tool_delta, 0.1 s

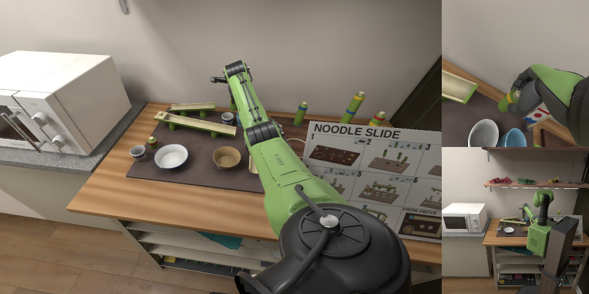R 61 442 765, 3 99 15, 18 -16 97, 28, tips 15 24 124, 24 67 125, 6 68 125, -10 43 56. Base. Head -40 45. Camera 548, 0 71 71, 100 0 0

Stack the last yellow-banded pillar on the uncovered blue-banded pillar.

R500502481500500500485t501520495i498489497m500490497r500499500 B500500500
